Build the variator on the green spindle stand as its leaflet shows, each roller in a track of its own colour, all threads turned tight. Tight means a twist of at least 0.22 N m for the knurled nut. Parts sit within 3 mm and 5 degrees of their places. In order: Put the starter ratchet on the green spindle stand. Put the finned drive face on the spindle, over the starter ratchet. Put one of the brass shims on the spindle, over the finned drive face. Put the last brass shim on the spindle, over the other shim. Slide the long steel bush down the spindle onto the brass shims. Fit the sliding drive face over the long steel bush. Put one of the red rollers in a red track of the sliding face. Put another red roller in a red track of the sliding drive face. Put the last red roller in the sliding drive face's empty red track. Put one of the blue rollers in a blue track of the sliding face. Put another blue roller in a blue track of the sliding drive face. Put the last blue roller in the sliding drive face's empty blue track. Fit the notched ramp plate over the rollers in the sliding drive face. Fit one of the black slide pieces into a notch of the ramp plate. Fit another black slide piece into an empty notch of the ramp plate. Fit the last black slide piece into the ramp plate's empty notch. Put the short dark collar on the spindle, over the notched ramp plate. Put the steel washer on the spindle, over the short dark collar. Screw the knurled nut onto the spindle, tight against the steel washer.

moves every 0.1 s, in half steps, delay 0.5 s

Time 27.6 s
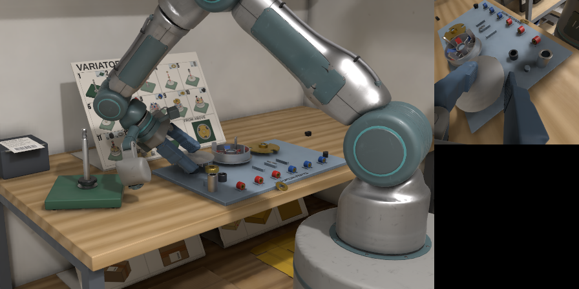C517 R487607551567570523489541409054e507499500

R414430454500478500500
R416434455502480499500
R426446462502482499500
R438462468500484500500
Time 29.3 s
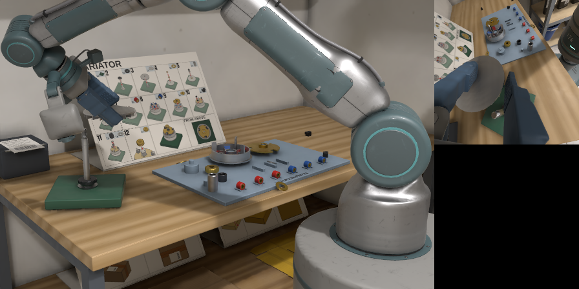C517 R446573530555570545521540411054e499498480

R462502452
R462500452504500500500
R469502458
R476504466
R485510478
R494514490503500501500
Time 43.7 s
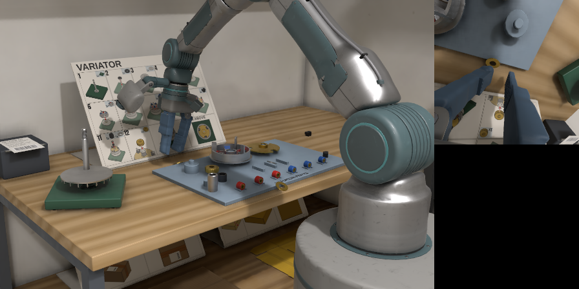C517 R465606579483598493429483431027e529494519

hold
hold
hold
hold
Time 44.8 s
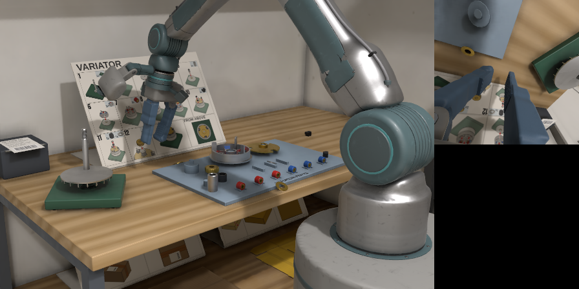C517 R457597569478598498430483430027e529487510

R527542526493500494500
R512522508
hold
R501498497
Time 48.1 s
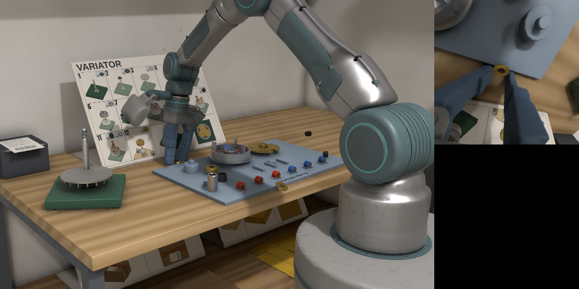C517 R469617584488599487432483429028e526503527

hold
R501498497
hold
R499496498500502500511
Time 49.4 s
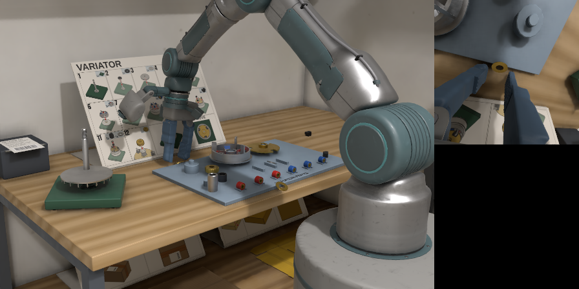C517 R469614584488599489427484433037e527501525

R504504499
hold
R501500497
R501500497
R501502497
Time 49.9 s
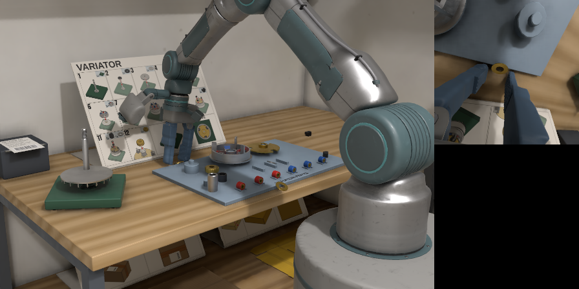C517 R469616584488599489427484433035e526502526

hold
hold
hold
R501498497500500500496
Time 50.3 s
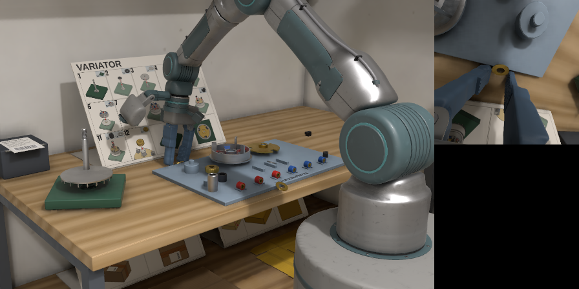C517 R469617584488599489427484433031e526502526

R501500497
hold
hold
hold
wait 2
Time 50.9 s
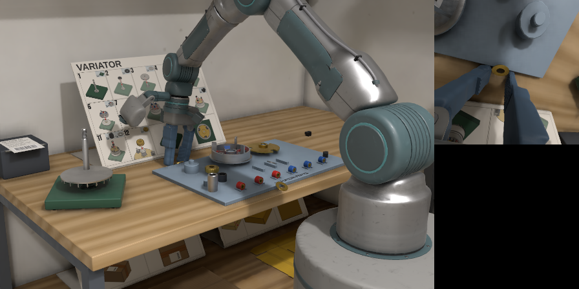C517 R469617584488599489427484433030e526502526

hold
R501492497
R501486497
R501482497
R502484499
R500490500
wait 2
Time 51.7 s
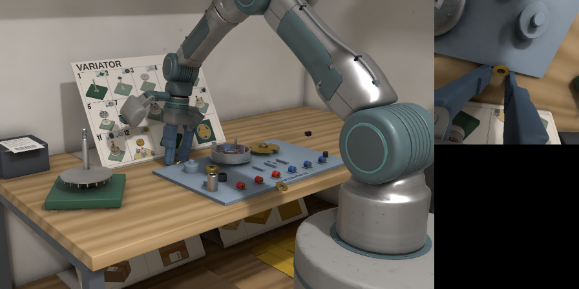C517 R469617584489599489427484433029e526502526

R501496497
hold
hold
hold
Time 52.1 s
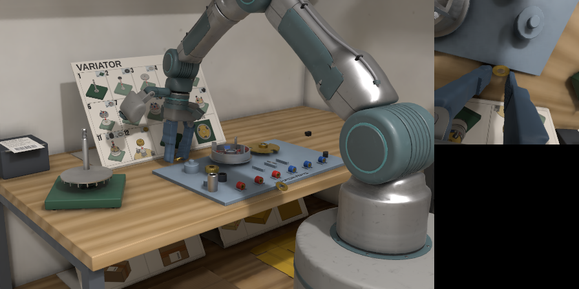C517 R469615584488599489427484433029e527501525

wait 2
R495476491503502501500
R487454482505502502500
R465434460508504505500
R447430439514508510500
R435428424518510513500
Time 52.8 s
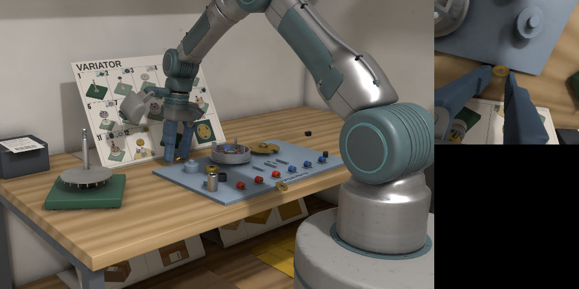C517 R469614584488599489427484433029e527501525

R431430419518510513500
R428436418518512513500
R426438419518512514500
R428438418520510514500
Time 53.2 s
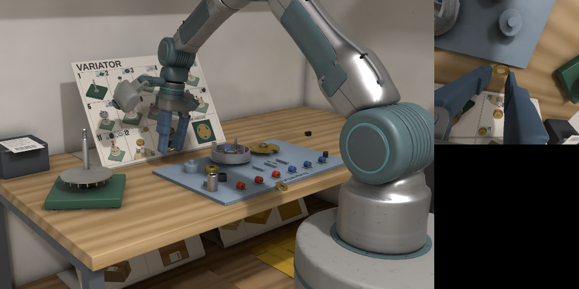C517 R464605578485599494426485435029e528495520

R428438418520510514500
R427440416518512514500
R428442418518512514500
R436450428516510513500
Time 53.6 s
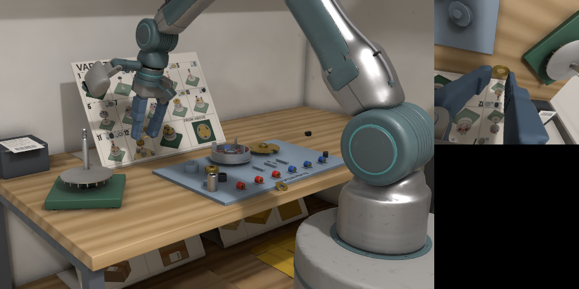C517 R449591561477597509422487439029e528483503

R447462439513508512500
R462480457510506509500
R475492469507504506500
R488498485
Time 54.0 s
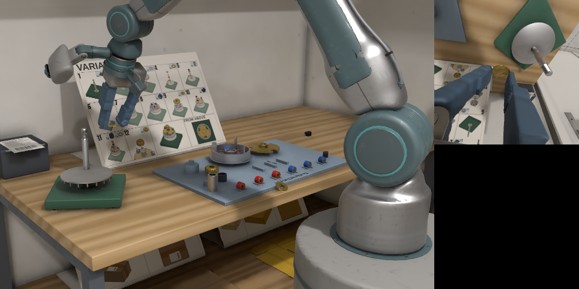C517 R433579544469592525418488444029e529477488

R498498494501500502500
hold
hold
hold
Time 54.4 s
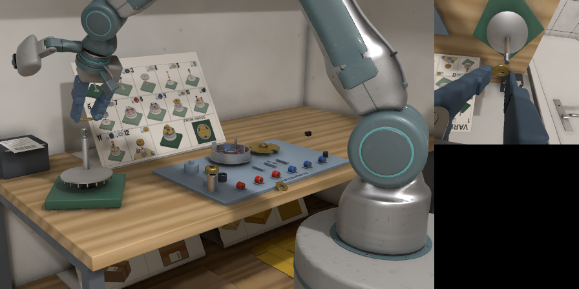C517 R423572532464586536416487448029e528475479

hold
R505498502
hold
R505496502
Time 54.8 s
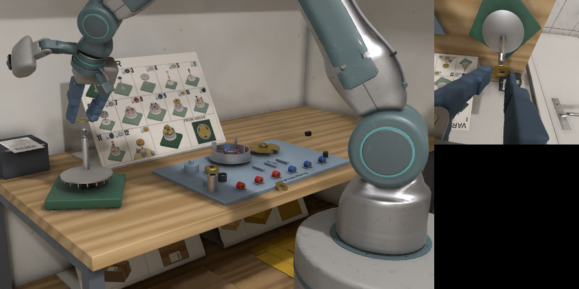C517 R422573531464586537416487448029e527476478

R504496500
hold
hold
hold
hold
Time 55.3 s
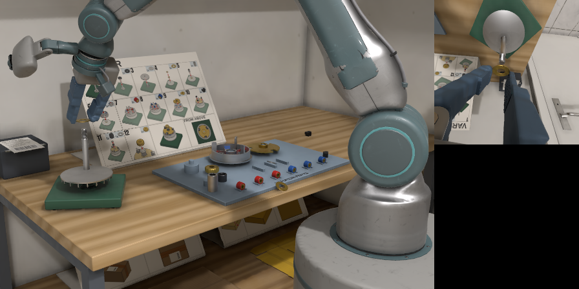C517 R422573531464586536416486448029e527476478

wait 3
R504508499
R505520496
R503526497
R502522499
R502526499
R504534499
R504544499
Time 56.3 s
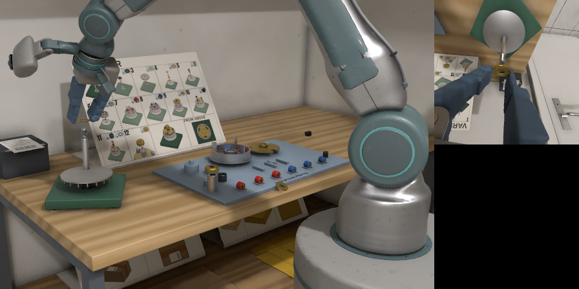C517 R422573531464586536416487448029e527476479

R503550501502500499500
R503558501503502497500
R504564500
R504552500501502497500
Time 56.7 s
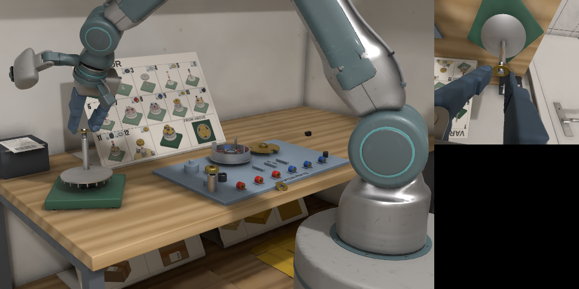C517 R422579531464586537416487448029e525477479

R504532500
R504512499
R502502499
hold
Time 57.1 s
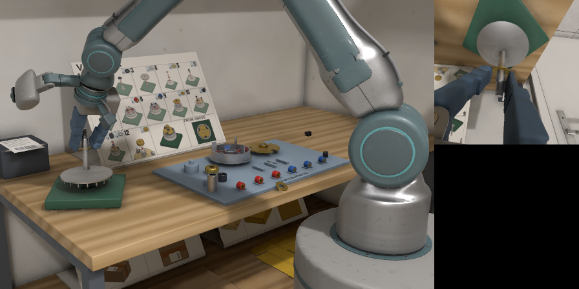C517 R422590531465586538415488448029e520481481

hold
R502496499500500500507
hold
hold
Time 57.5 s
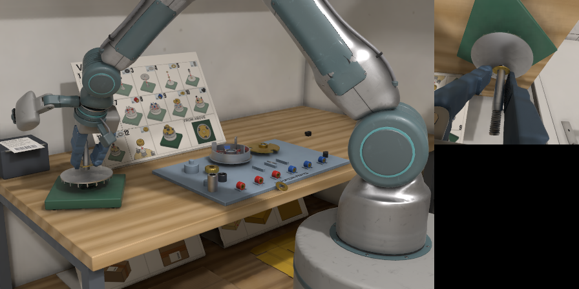C517 R422599531466586538415490449029e515484482

hold
hold
hold
R502480499
R502458499
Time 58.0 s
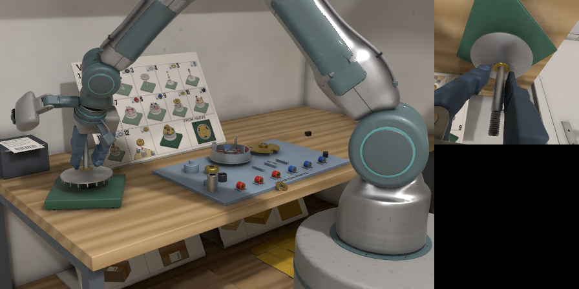C517 R422599531466586538415490449036e515484482

R502426499
R504404499
R511384500
R522382502497500499500
R548396503495498498500
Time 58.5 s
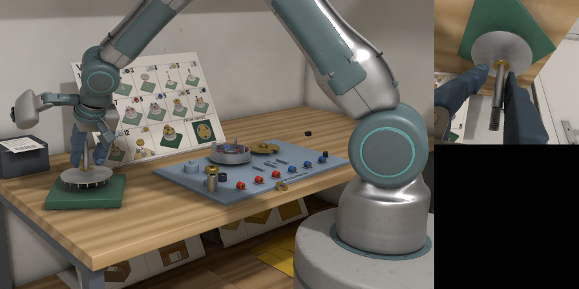C517 R422597531467586538415490449036e516483482

R574420504492494495500
R603458506489494494500
R617494509486494492500
R621526507486492490500
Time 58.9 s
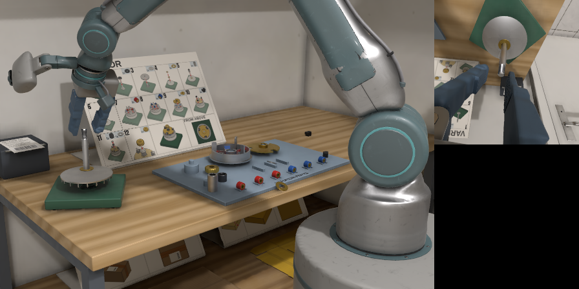C517 R423576531466586538415489449036e524477479

R618542506488492490500
R618552506488494490500
R616554507486494490500
R616554507486494492500
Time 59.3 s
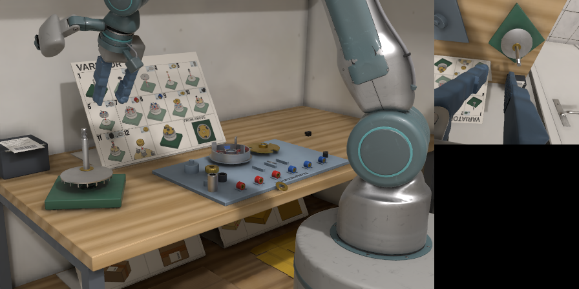C517 R440563532468589531416489446036e540469476

R616552507488494492500
R615552505488492490500
R614552506488492490500
R614554506488494490500
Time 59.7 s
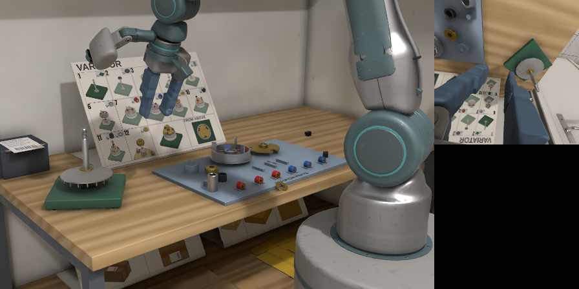C517 R464572534472594521419489443036e552466475

R615552505488494490500
R615552505488494490500
R614554506488492490500
R611554505488492490500
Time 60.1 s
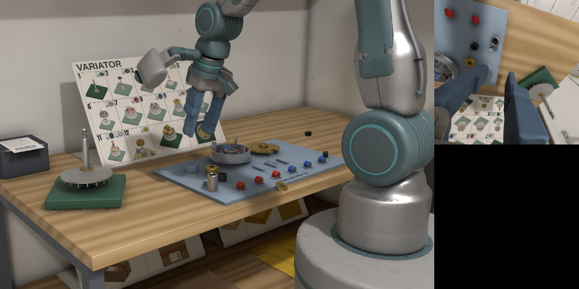C517 R488583535476596510422487439036e559464475

R607552504489494489500
R589548504492496490500
R572542503493496492500
R552536502495496493500
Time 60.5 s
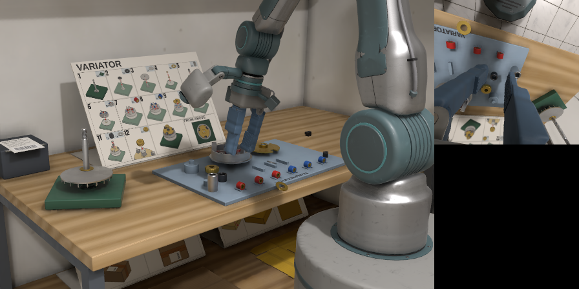C517 R512595537481598500424485437036e562464479

R537530501
R519518499499498496500
hold
hold
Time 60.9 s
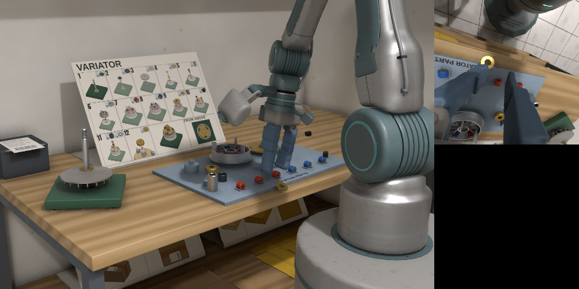C517 R532605538485599492426484434036e564466488

hold
hold
hold
R499498498
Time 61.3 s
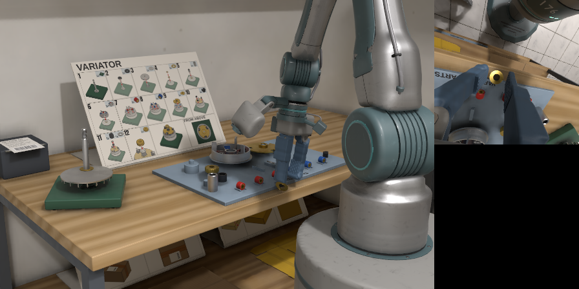C517 R539611539488599489427484433036e564468494

R497498497
hold
hold
hold
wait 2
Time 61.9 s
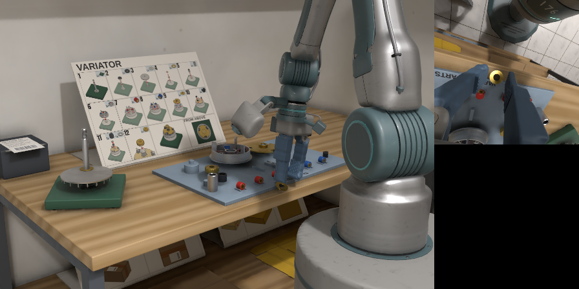C517 R539611539488599489427484433036e564468494

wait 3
R503510497
R502520495
R502522495
R502518499500502500496
R501512502
R499508503
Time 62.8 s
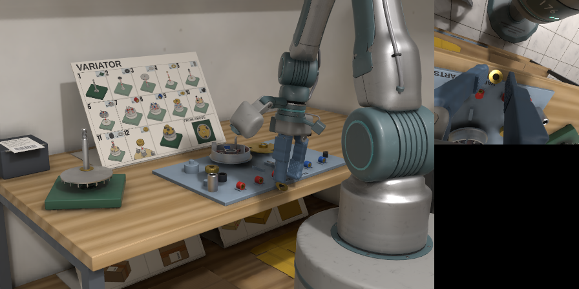C517 R538611539488599489427484433036e563468494

hold
hold
R501500497
hold
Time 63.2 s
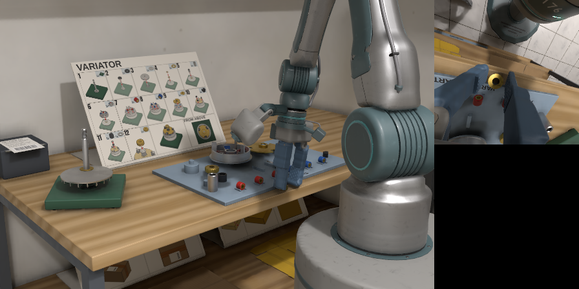C517 R539615538488599489427484434036e562470498

R499500498
R499500498
hold
hold
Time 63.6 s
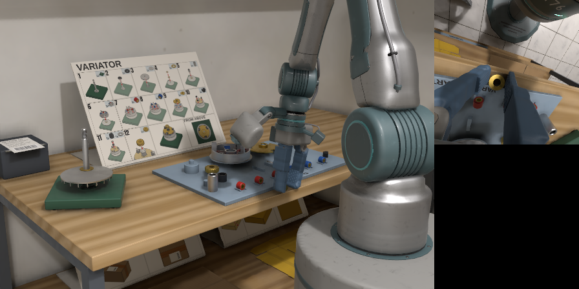C517 R538617539488599489427484434032e562471500

R499500498500498500495
hold
hold
hold
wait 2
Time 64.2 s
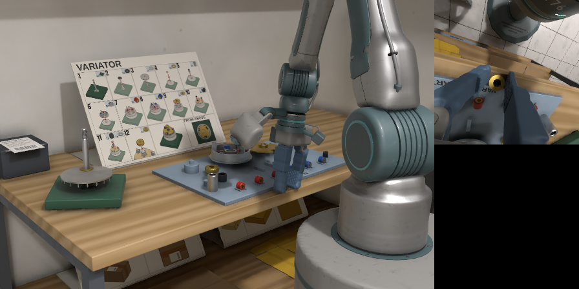C517 R538617539489599489427484434031e562471500

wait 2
R490478497500502500500
R473454495497502499500
R438440494495504498500
R407440493492506495500
R388442492489506494500
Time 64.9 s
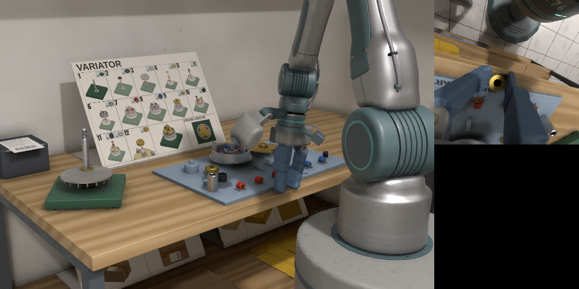C517 R538617539489599489427484433029e561471500

R381446490489506494500
R378450489487508494500
R376452490487508494500
R375452492488508496500
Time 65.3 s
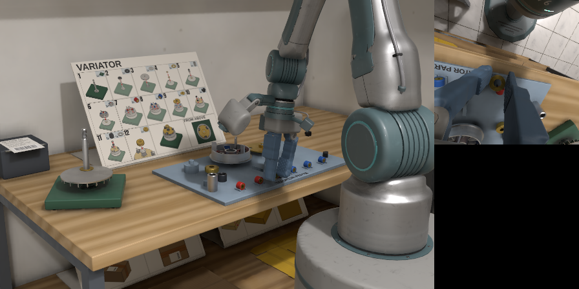C517 R530608538490599487425484436029e561469495

R374454490488508496500
R374454490487508494500
R374454490487508494500
R375454492488508496500
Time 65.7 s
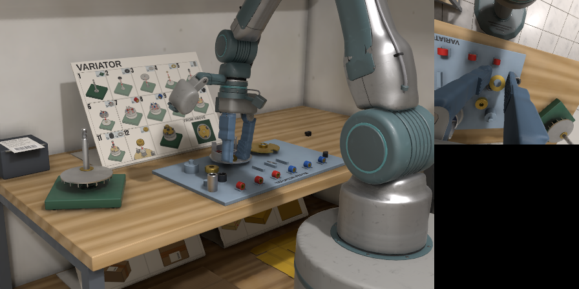C517 R504597537495598480421484441029e552470493

R377454491488510496500
R374454490487510494500
R374456490485508495500
R377458491486508497500
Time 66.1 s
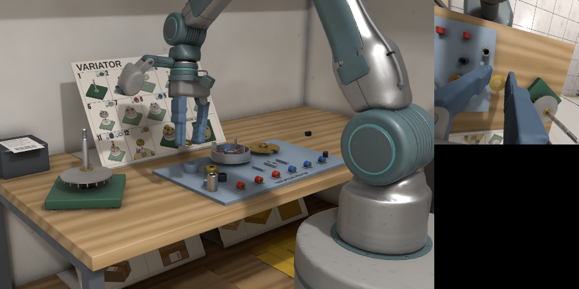C517 R478588535500596472417484447029e540475496

R383462491488508496500
R398470492490506495500
R419482495490506497500
R447498497
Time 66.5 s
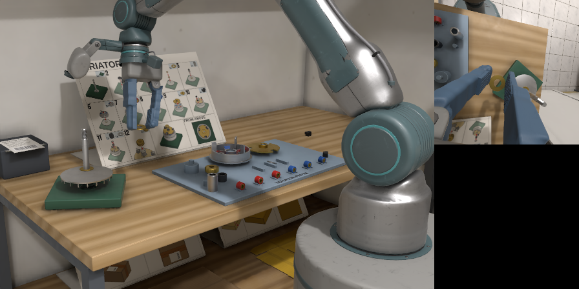C517 R452578533503593464413485454029e525485501

R471510498496502501500
R490510497
hold
hold
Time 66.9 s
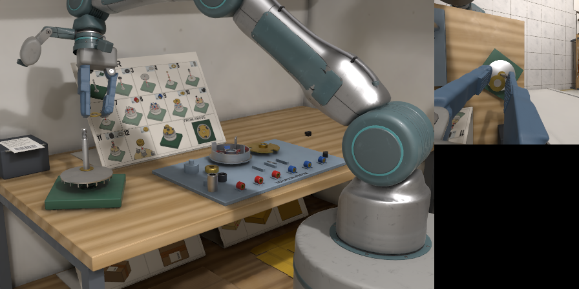C517 R428571531505590457410486459029e507502506

hold
R503498501
hold
hold
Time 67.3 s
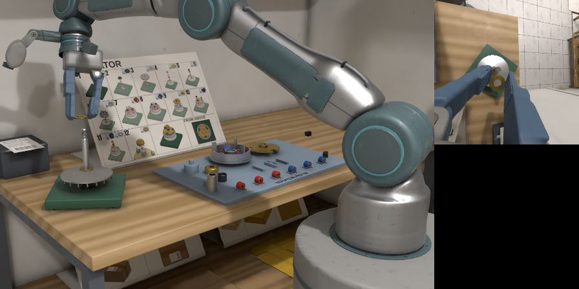C517 R423573530505589455409485461029e501513509

hold
hold
hold
hold
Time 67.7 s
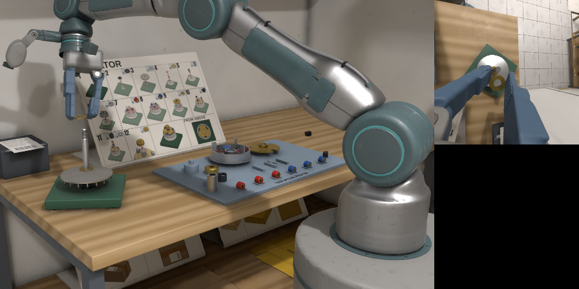C517 R423573530504589455409485461029e501513509

R511502483
R518508469
R521512466
R516514475
R510516488
R505520496
R504528500
R504534499
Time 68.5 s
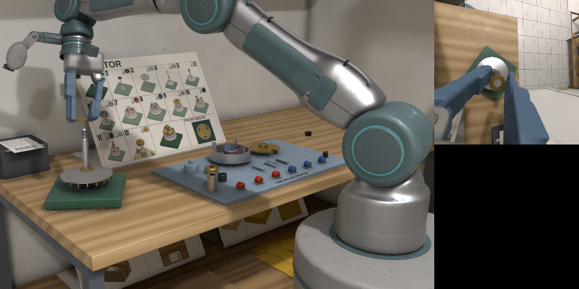C517 R424574527504589455409484461029e502508507

R504540499501500497500
R502546499503498497500
R502558499502496495500
R502562499503496492500
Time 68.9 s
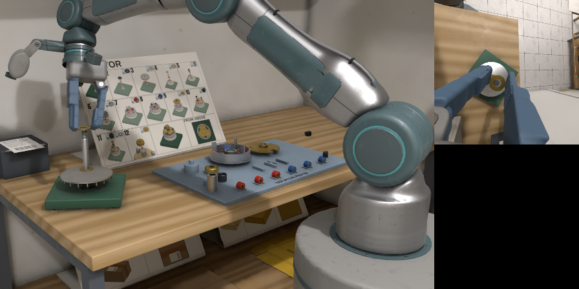C517 R426578524504589455409485461029e504505505

R502554499
R502534499
R504514499502500499500
hold
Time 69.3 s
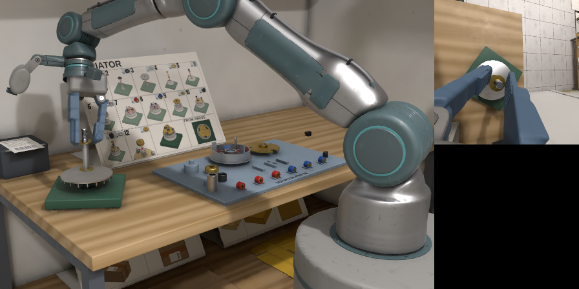C517 R426587524506589456409486460029e502508505

hold
R502496499499500503507
hold
hold
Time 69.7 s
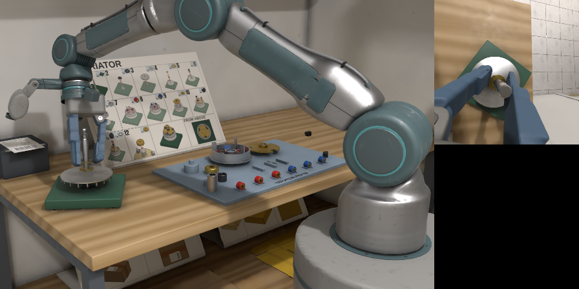C517 R426598524510590457410491458029e499513506

hold
hold
hold
hold
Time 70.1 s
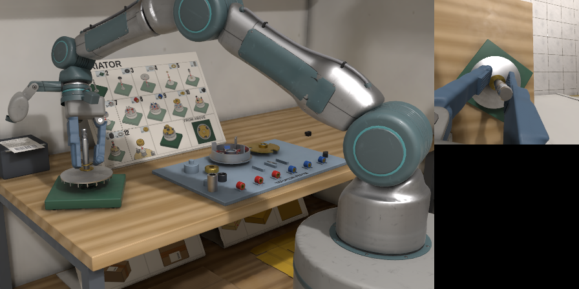C517 R426599524511590457410491458029e499513506

hold
R506496500
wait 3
R502478499
R502454499
